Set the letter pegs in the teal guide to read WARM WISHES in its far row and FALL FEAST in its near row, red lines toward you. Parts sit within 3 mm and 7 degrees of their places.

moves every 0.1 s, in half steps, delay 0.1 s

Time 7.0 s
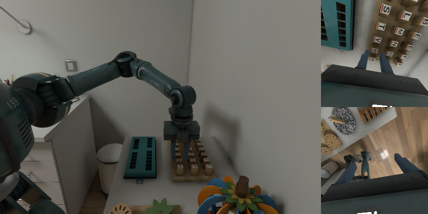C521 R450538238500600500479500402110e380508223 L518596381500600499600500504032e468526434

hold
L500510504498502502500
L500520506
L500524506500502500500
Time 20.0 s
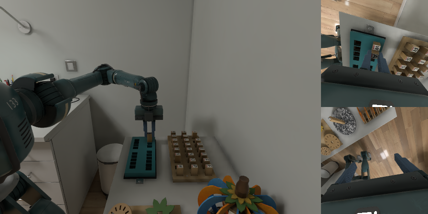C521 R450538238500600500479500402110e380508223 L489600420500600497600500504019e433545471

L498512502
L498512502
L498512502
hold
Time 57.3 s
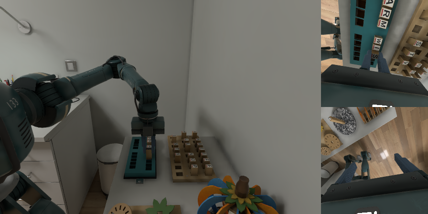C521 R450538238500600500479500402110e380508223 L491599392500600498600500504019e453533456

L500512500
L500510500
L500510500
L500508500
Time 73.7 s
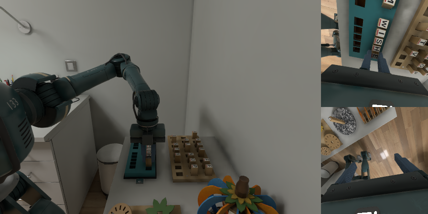C521 R450538238500600500479500402110e380508223 L491601382500600498600500504019e459529449

L500510500
hold
hold
L500502500500500500510
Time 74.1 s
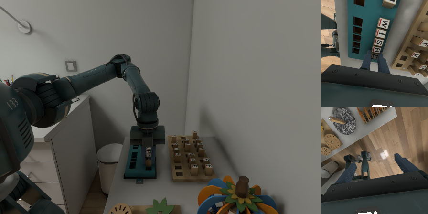C521 R450538238500600500479500402110e380508223 L491602382500600498600500504019e459530449

hold
hold
hold
L500492498500500500503
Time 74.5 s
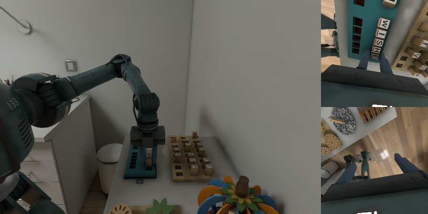C521 R450538238500600500479500402110e380508223 L491602382500600498600500504032e459530449

L500480500
L504468504
L508460508
L521464521
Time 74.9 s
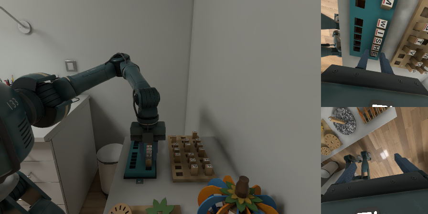C521 R450538238500600500479500402110e380508223 L492596383500600498600500504032e458528449

L539476537e488496512
L552490550
L562498558
L566502562502500500500
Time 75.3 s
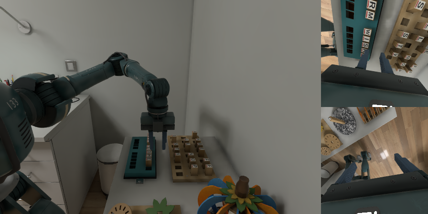C521 R450538238500600500479500402110e380508223 L503593393500600497600500504032e456529452

L562504560
L554508550
L543512540
L529514527
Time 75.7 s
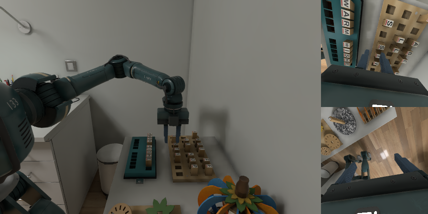C521 R450538238500600500479500402110e380508223 L515595406500600498600500504032e457532452

L515510515
L508508506
hold
L500502500
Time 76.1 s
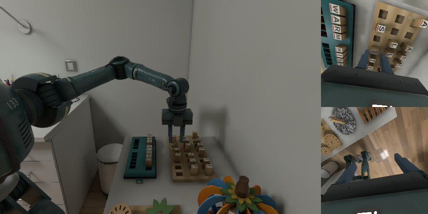C521 R450538238500600500479500402110e380508223 L516596407500600498600500504032e457533452

hold
L500500500
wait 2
L500510500500502500500
L498518500e502500498
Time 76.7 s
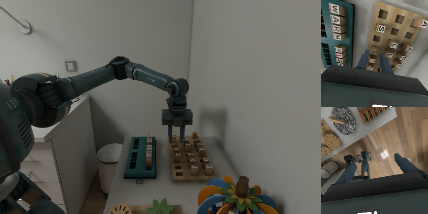C521 R450538238500600500479500402110e380508223 L516597407500600498600500504032e457533452

L498524500e504500496
L500524498500500500495
L500518500
L500510500
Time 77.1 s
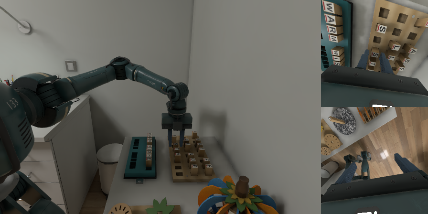C521 R450538238500600500479499402110e380508223 L516602407500600498600500503027e458533452

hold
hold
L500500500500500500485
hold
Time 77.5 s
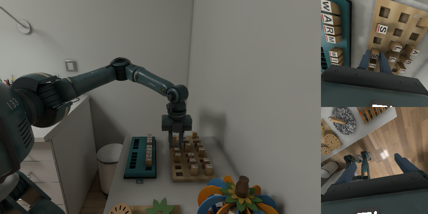C521 R450538238500600500479499402110e380508223 L516602407500600498600500503022e458534452

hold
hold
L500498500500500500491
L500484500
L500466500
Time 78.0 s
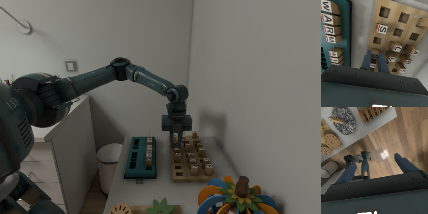C521 R450538238500600500479500402110e380508223 L516601407500600498600500503019e458533452

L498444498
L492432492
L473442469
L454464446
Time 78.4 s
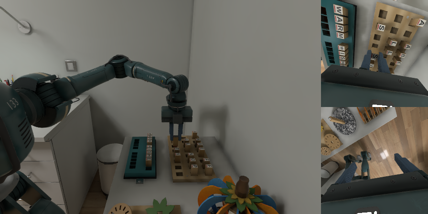C521 R450538238500600500479499402110e380508223 L514589404500600498600500503019e456530452

L441482428e502478488
L435496420e507476482
L435502422
L439506428
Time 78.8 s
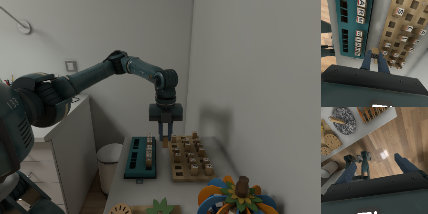C521 R450538238500600500479499402110e380508223 L502586389500600499600500503019e458525449

L450514440
L464522457
L479530477
L490534494
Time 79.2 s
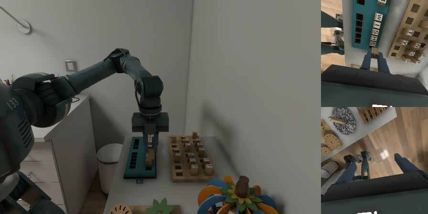C521 R450538238500600500479499402110e380508223 L493590378500600499600500503019e461525445

L496530500
L498522502
L500512502
L502506502
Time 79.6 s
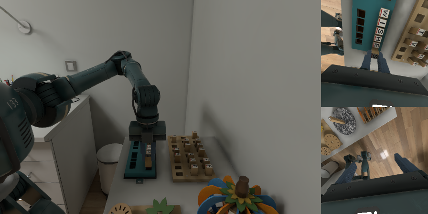C521 R450538238500600500479500402110e380508223 L492596378500600499600500503019e461527445

hold
hold
hold
L498502500500498500500
L498506500e498496500
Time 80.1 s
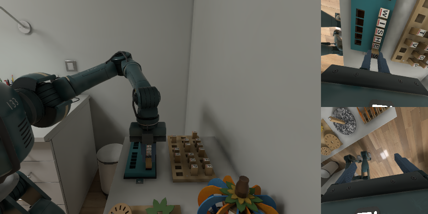C521 R450538238500600500479500402110e380508223 L492596378500600499600500504019e461527445

L500510500498500502500e500498498
L500510500
L500510500
L500512500
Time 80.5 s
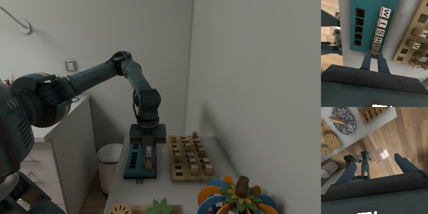C521 R450538238500600499479499402110e380508223 L492598378499600498600501504019e461527445

L500512500
L500512500
L500510500
L500510500
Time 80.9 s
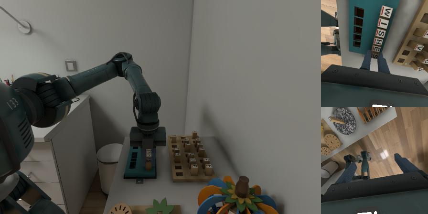C521 R450538238500600500479500402110e380508223 L492601378499600498600501504019e462528445

L500508500
hold
hold
L500502500500500500510
hold
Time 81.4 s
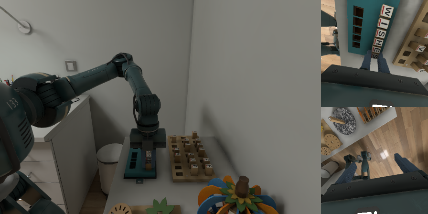C521 R450538238500600500479500402110e380508223 L492602378499600498600501504021e462528445

hold
hold
L500496500500500500503
L500486500
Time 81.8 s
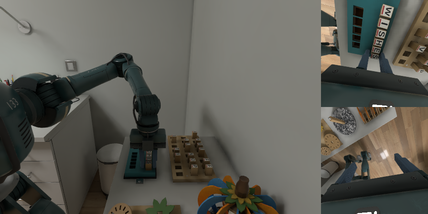C521 R450538238500600500479500402110e380508223 L492602378499600498600501504032e462528445

L502474500
L508464500
L520460503
L546470504
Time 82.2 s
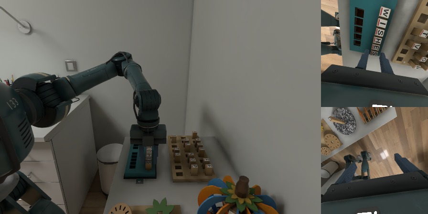C521 R450538238500600500479500402110e380508223 L494595378499600498600501504032e461526445

L572484507
L590496509e523500467
L600500510502500500500
L604500510
